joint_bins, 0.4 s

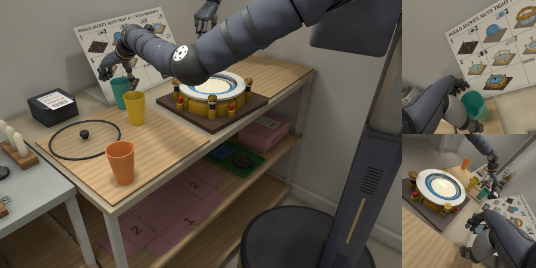R joints 60 42 -59 63 101 -75 -72, 600 -268 973, 0 0 -100, 14 99 0, 40, tips 14 19 124, 24 74 125, 6 75 125, -10 40 66, -21 39 60. L joints 51 20 -52 61 32 -49 40, 725 143 922, 9 -17 -98, -100 -3 -9, 86, tips 15 3 125, 21 -97 126, 4 -97 125, -12 -97 121, -28 -97 106. Torso joints 803. Base. Camera -28 913 1396, 41 -72 -56, -87 -49 -1

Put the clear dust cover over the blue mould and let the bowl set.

128 128 128 128 128 128 128 109 128 128 128 128 128 128 128 128 128 128 128 128 128 128 128 134 149 134 147 146 110 110 156 127 117 128 128 140 128 128 142 128 128 142 128 128 141 130 128 128 128 128
